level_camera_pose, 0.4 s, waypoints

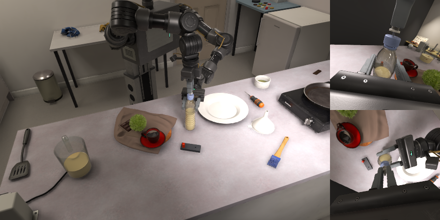R 79 564 854, 0 100 0, 39 0 92, 11. L 77 659 844, -25 9 -96, -97 -1 25, 52. Base. Camera 796, -4 62 78, 100 6 0
R520641463500600500539500592011 L519665461475509404403499525052 B500500500

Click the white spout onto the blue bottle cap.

R520643463500600500539500592000 L519665461475509404403499525050
